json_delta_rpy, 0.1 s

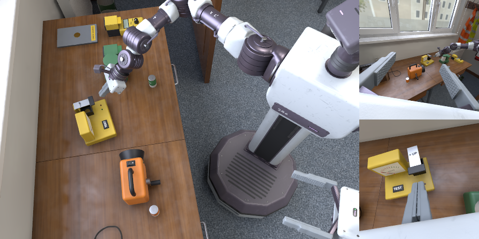R 367 -688 119, 57 -37 -73, -55 -84 0, 0. L 419 56 491, 24 -96 -12, -96 -22 -19, 104. Camera 658 -75 1138, -35 -26 -90, -58 81 -1

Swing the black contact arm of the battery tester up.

{"right": {"position": {"x": 0.1, "y": 0.7, "z": -0.2}, "grip": 0.01}, "left": {"position": {"x": -0.4, "y": 0.3, "z": 0.1}}}
